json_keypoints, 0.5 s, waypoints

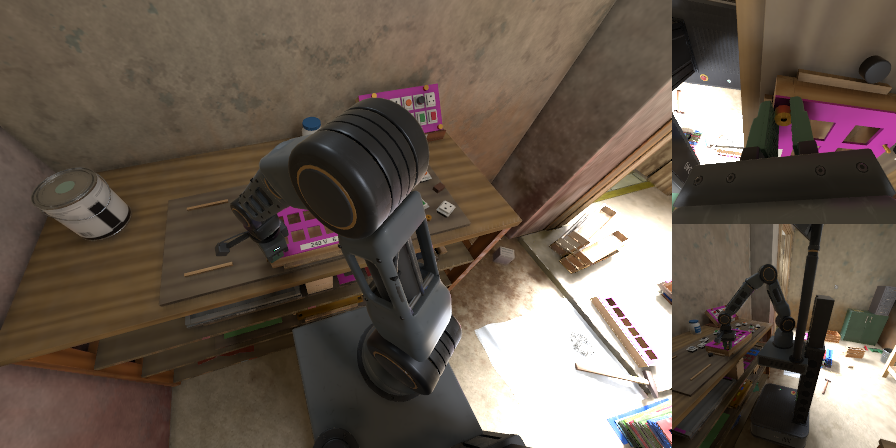R 373 201 78, 1 0 -100, 94 34 1, 17. Base. Camera 9 145 677, 55 -17 -82, -30 -96 0
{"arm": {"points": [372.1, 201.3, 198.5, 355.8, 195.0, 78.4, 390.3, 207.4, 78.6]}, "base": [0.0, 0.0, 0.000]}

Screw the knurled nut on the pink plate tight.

{"arm": {"points": [373.9, 201.9, 198.5, 366.5, 209.0, 78.5, 379.8, 194.1, 78.5]}}
